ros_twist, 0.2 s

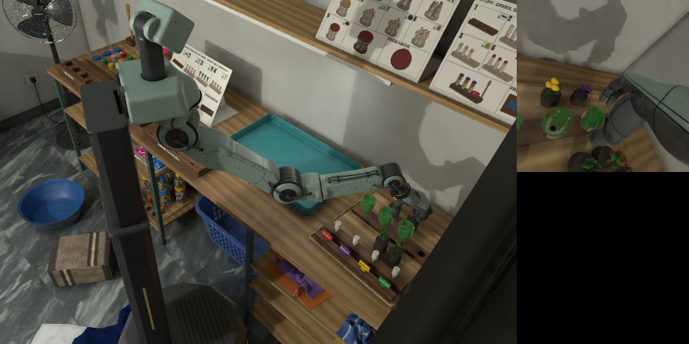R 837 -231 150, -1 1 -100, 97 -26 -1, 70, tips 20 11 149, 31 101 150, 8 101 150, -13 48 80. Base. Camera -116 -1086 1400, 28 68 -68, 93 -36 3

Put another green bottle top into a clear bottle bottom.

twist: {linear: {x: 0.025, y: -0.025, z: -0.007}, angular: {x: -0.02, y: -0.02, z: -0.03}}
gripper: {position: 0.071}
thumb: {thumb_x: 0.000, thumb_y: 0.000, thumb_z: 0.000}
index: {index_x: 0.000, index_y: 0.000, index_z: 0.000}
middle: {middle_x: 0.000, middle_y: 0.000, middle_z: 0.000}
ring: {ring_x: 0.000, ring_y: 0.000, ring_z: 0.000}
cmd_vel: {linear: {x: 0.000, y: 0.000}, angular: {z: 0.00}}
